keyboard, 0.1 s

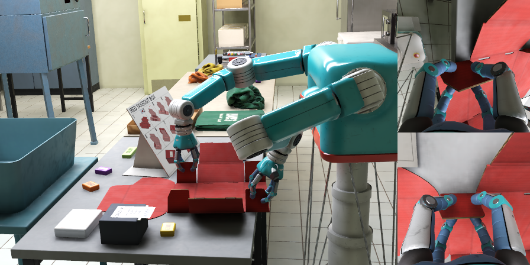R -68 649 1811, 6 100 0, 65 -4 -76, 35, tips 0 -24 123, 24 0 123, 0 24 123, -24 0 123. L 156 655 1542, -42 91 2, -69 -30 -66, 35, tips 0 24 123, 24 0 123, 0 -24 123, -25 0 123. Base. Camera 714, -1 28 96, 100 4 0

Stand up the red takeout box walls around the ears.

R> x11 thumb 0 2 0 L> x9
